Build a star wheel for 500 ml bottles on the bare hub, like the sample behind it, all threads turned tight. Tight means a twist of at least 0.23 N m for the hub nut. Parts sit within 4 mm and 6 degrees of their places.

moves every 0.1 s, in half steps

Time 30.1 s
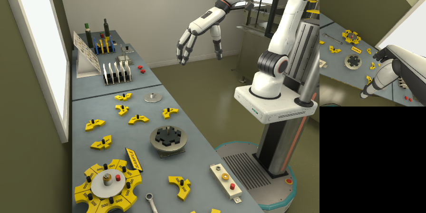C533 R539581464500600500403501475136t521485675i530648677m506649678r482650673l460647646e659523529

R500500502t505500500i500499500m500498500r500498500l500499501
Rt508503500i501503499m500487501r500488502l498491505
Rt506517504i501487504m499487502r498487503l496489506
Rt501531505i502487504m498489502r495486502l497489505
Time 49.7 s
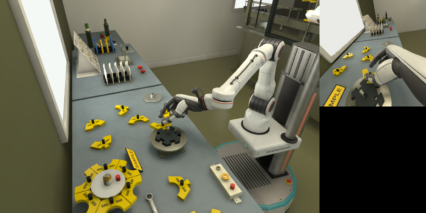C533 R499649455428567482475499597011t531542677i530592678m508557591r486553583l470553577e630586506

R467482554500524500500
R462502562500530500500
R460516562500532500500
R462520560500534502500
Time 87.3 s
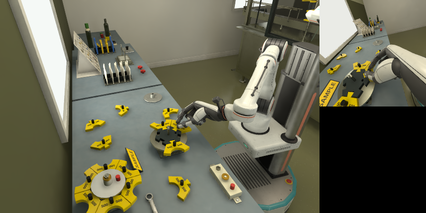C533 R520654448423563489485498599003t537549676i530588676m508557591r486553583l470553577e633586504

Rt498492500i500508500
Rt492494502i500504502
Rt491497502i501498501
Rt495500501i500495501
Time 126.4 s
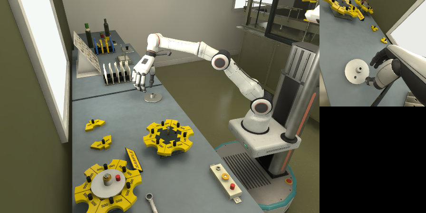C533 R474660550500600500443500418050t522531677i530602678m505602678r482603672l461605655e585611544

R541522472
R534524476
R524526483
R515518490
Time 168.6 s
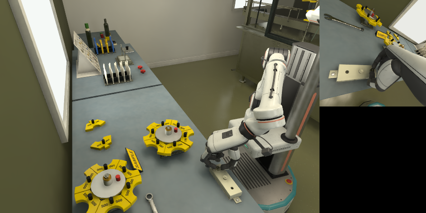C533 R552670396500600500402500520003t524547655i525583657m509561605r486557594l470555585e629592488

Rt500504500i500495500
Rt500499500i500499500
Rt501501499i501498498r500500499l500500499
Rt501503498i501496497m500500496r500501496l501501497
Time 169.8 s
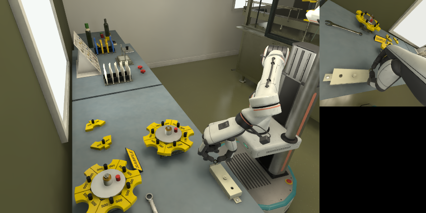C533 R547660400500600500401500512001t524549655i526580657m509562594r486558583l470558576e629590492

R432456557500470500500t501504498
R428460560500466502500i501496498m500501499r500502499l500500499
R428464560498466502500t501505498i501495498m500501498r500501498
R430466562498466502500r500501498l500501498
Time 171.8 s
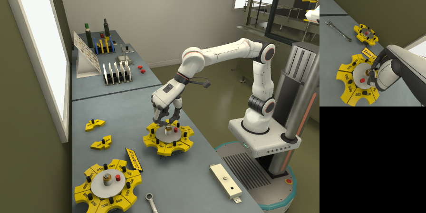C533 R503644434500600500413500451001t524549655i526580658m509563593r486560583l469558576e619589507

R506506501
R504504502
R502506502
R502506502
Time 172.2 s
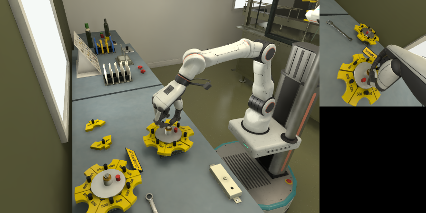C533 R504645434500600500413500451001t524549655i526580657m509563594r486559583l469558576e620588507

R502496502t501505498
Rm500500499r500500499l501500499
Rm500500498
Rl500501499
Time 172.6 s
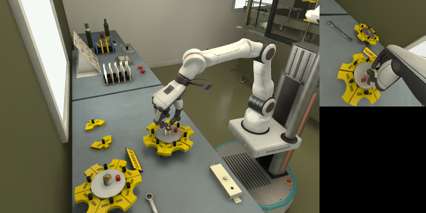C533 R504645434500600500413500451001t524550655i526580657m509563593r486559583l470558575e620589507

hold
hold
Rt501503498m500500501l501500500
R502500500r500500501l501499501
Rm500500502
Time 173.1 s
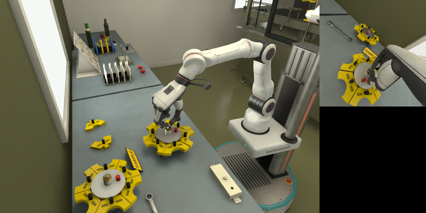C533 R504645434500600500413500451000t525552654i527577656m509563593r486559583l469558575e620589507

R500500502t500502499i500497499
R500500502t500502499
R502498502t499503501i500497501m499499511r500498510l501498509
Rt499503501i500498501
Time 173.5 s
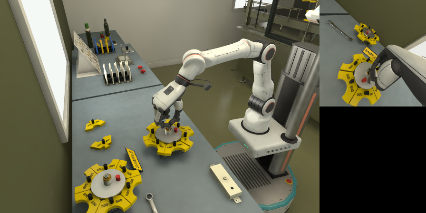C533 R504646434500600500413500451000t525554654i526575656m509561600r486558589l470556580e620589507

Rt499503502
Rt500504501m500501503l500500502
Rt500504501
Rt501501499i501497499
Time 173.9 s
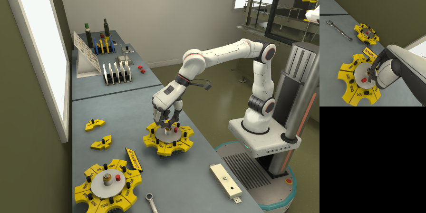C533 R504645434500600500413500451000t524558655i526576657m509562605r486557593l470555585e620589507

Rt501501499i501496498m500500497r500500497l501501497
Rm500500495r500500496l501500496
Rt500501499m500500497r500500497l501500497
R500494504t500498500i500502499
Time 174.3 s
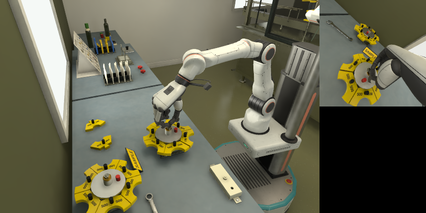C533 R504645434500600500413500451000t525557654i527574657m509562601r486557590l470556581e620589507

R501488506t500491502i499510500m500500503r500500502l500500502
R501486506t500487500i498515500m500500503r500500503
R500486504t500488500i498513500m500500503l500500503
R502490500500496500500m500500502r500500502
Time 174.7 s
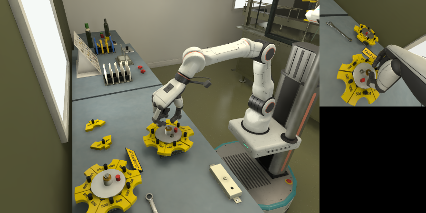C533 R504643434500600500413500451008t524545655i525588657m509562604r486557592l470555583e620589507

R504494498500492500500t500498500
R505498493500484500500
R507498491500478500500
R509498491500478500500
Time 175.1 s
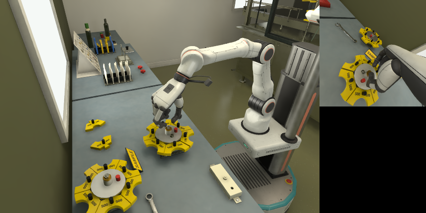C533 R505643432500600501420500440012t524543655i525590656m509562605r486557593l470555585e618589507

R507498493498480500500
R506496495498486500500
R504496498500492500500
R502496500500496500500
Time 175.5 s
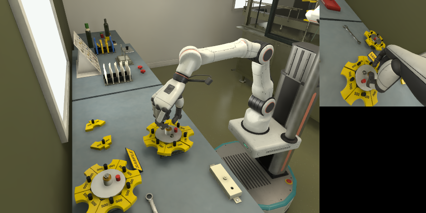C533 R505643431500600501426500432012t524543655i525590656m509562605r486557593l470555585e617589506

R502498502
hold
hold
R502498502500504502500
R504498500502508504500
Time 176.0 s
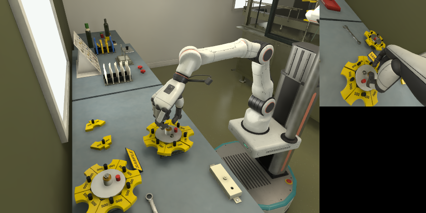C533 R505643431499600500426500433012t524543655i525590656m509562605r486557593l470555585e617589506

R508500495507514505500
R509500491511520507500
R511502491515526508500
R511502491517528510500
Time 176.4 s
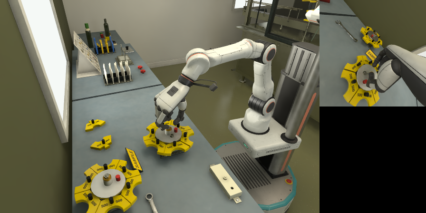C533 R507643430495600508417501445012t524543655i525590656m509562605r486557593l470555585e620589505

R509504491517528510500
R507506491517530510500
R505506491519530508500
R505506493521530506500
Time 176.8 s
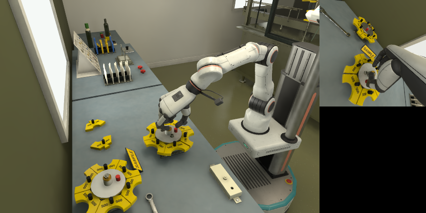C533 R508645428492597522406500465012t524543655i525590656m509562605r486557593l470555585e620590499

R504508496521528506500
R502508496519528504500
R502506496516524502500
R502508498514518503500
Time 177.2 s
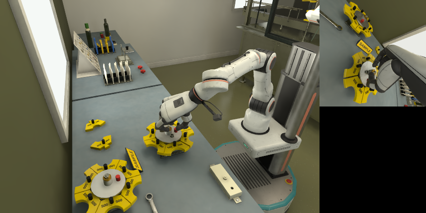C533 R508646428494593535401500485012t524543655i525590656m509562605r486557593l470555585e615595490

R502514504510512501500
R501520506
R501520506502502500500
R501516506
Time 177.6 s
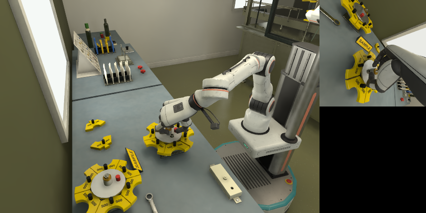C533 R508650428496592540400500491012t524543655i525590656m509562605r486557593l470555585e613597487

R502510504
hold
hold
hold
R500498504
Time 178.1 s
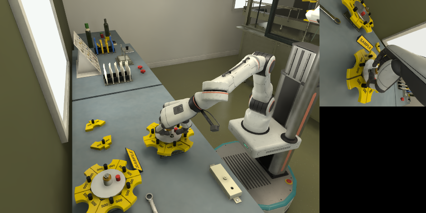C533 R508652429496591540400500491012t524543655i525590656m509562605r486557593l470555585e613597487

R498502504
R498504502500498500500
R498506502
R498506504500498500500
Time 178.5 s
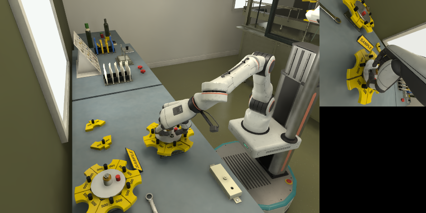C533 R508653429496591540401500490012t524543655i525590656m509562605r486557593l470555585e613597487

R498508504500498500500
R500508504
R502508504
R502508504
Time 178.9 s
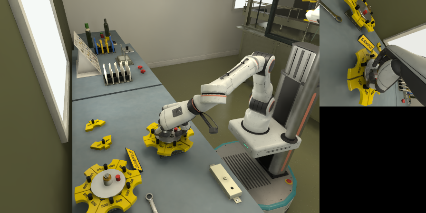C533 R507655429496591541401500489012t524543655i525590656m509562605r486557593l470555585e613596488

R502508502
R502498502
hold
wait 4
R500496502t501502500i500499500
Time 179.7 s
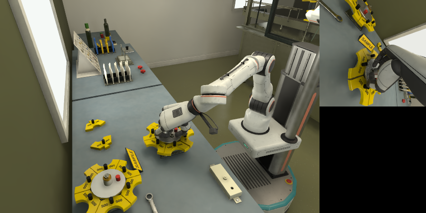C533 R507655429496591540401500489011t524543655i525590656m509562605r486557593l470555585e613596488

Rt500506500i500496500
hold
Ri500495500
Rt500502500i501495500
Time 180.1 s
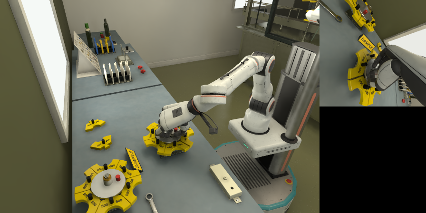C533 R507655429496591540401500489004t524549655i525586656m509562605r486557593l470555585e613597488

Rt500502500
Rt500502500i500495500
Rt500503500i500495500
Rt500500499i500499499
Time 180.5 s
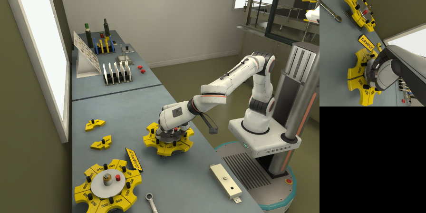C533 R507655429495591540401500489001t524550656i525582657m509562605r486557593l470555585e613597488

Rt501503497i501497497m500500497r500500498l500500498
Rt501506496i501495496m500499495r500500496l501500496
Rt501507497i501494497r500500496l501501496
Rt501508497m500500495r500500496l501501496
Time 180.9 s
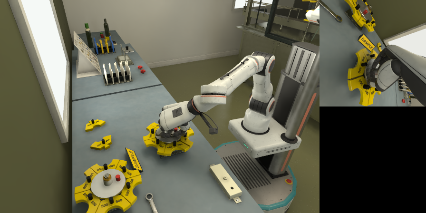C533 R507655429496591540401500489001t524549654i526582656m509561600r486557590l470556581e613597488

R502496504m500500495r500500496l501501496
R502494504r500500496
R502492502i501493497m500500496r499501496l500501497
R502490500m500500496r499501496l500501497
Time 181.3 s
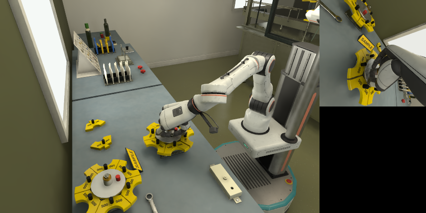C533 R508654429496591540401500489001t524550655i526582656m509561595r486558585l470557576e614596488

R502486500500498500500
R502478502500494500500m500501496r500501497l500501497
R502472502500492500500
R502468502500492500500
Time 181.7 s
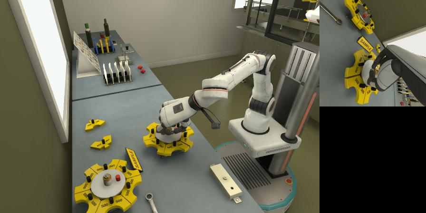C533 R508650429494591540401500484001t524550655i526582656m509562590r486558581l469559573e614596489

R502468502500492500500m500502498r500502498l500501499
R502468504498492500500
R499472508498492500500
R495476513500492500500r499502499
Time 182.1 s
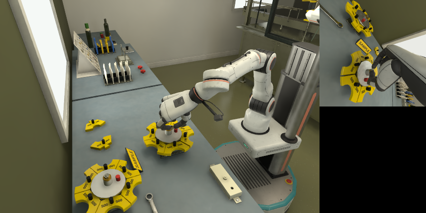C533 R507644429492591540402500479002t524550655i526582656m509564589r486560580l469559573e615595490

R490488519500492500500
R487496526498492502500
R488500523498492500500
R492498519500494500500
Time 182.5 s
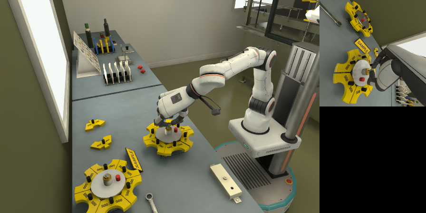C533 R504643434489592539404500472002t524550655i526582656m509564589r485561579l469560572e616593494

hold
R501498506
hold
hold
hold
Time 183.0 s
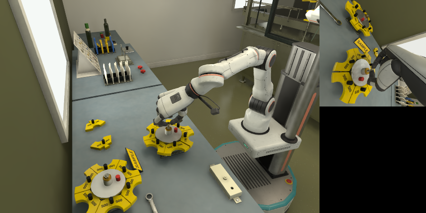C533 R504643435489591539404500472002t524550655i526582656m509564589r485561579l469560572e617593495

R502502502
R502506502
R502508502
R502506502
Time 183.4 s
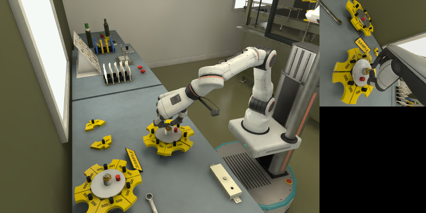C533 R504645434489591539404500472002t524550655i526582656m509564589r485561579l469560572e617593495

R502506502
R502506504
R502508504
R500504504
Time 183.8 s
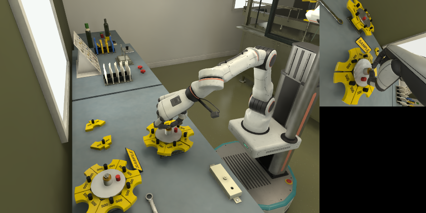C533 R504647434489591539404500472002t525550655i526582656m509564589r485561579l469560572e617592495

R502496504
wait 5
R500496504t500504498i501496498
R500494504t500499500i500499500
Ri500501500
Rt500498500i500502500
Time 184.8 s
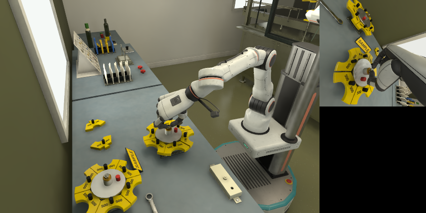C533 R504646434489591539404500472002t525549655i526582657m509564589r485561579l469560572e617592495

Rt500497500i500503500
R502498502t500493500i499508500m500498507r500498506l501497504
R502498502496500498500t499487502i498513500m500497510r500498505l500498504
R502496504490500497500t498484503i497516501m499498512r500497509l501497508
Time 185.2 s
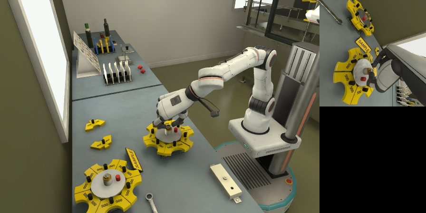C533 R504646434489592538404500472013t524542655i525591657m509562595r486559584l469557576e617592495

R501492506479500496500t494484511i496517511m499500509r500500506l501499504
R501490508471500493500t497487515i498514517m500501506r500500505
R501490510467500491500t498491514m500500504r500500503l501500502
R499488510467500491500t498494508i500503507m500500502r500500503
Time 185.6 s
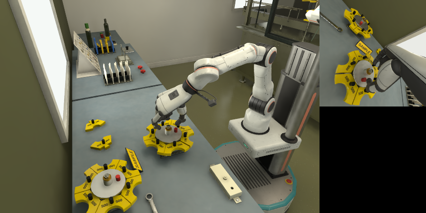C533 R504645434494598520404500472041t520524670i521610673m509562604r486559590l469556580e619590500

R499488508469500491500t500498503l500500502
R501490506475500493500r500499502l500500503
R500494504483500496500t502500500
R500496504490500499500r500499501
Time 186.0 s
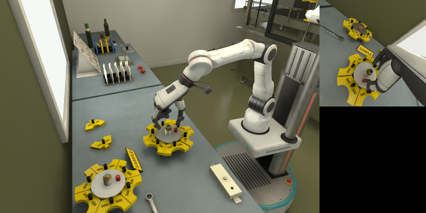C533 R504644434500600502404500471043t520522674i521611675m509562605r486558593l469556584e620589505

Rt500501499r500499501l501500501
Rt497501499
Rt500501499
hold
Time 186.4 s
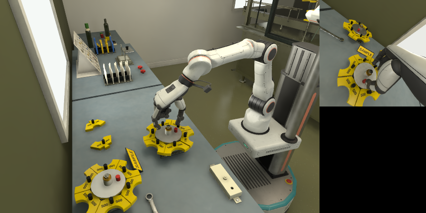C533 R504644434500600500404500472042t519523673i521611675m509562605r486557594l470556585e621588505

R504498504t498500500
R513498505t500499500
R523498508498500500500t499500500
R531498509
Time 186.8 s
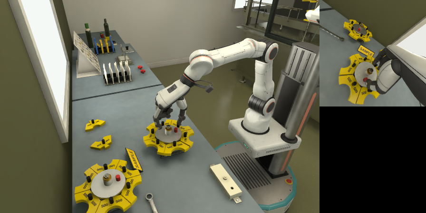C533 R506644435499600500404499472042t520523673i521611675m509562605r486557594l470556585e623588507

R533498509500500498500t500500501
R529498509
R523498508
R515500510t499500499
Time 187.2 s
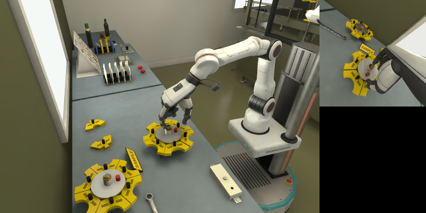C533 R512644436500600500404500472044t520522673i521614675m509562605r486557594l470556585e628586510

R508500515t499500499
R506500517i501492499
R508500517t499500500i501489498
R511500513t502500500i501488498
